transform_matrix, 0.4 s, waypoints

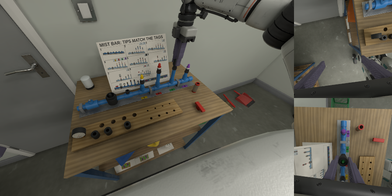R 572 -334 192, 0 0 -100, -100 8 0, 31. L 320 385 189, 0 0 -100, 0 -100 0, 128. Base. Head -18 49. Camera 144 -25 465, 63 -21 -75, -31 -95 0
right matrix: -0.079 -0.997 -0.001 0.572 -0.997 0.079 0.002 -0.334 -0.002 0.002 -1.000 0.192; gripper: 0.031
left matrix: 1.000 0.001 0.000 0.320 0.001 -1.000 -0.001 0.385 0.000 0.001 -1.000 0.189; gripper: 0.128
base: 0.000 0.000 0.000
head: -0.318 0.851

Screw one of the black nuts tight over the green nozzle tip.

right matrix: -0.078 -0.997 0.000 0.572 -0.997 0.078 0.003 -0.334 -0.003 0.001 -1.000 0.182; gripper: 0.021
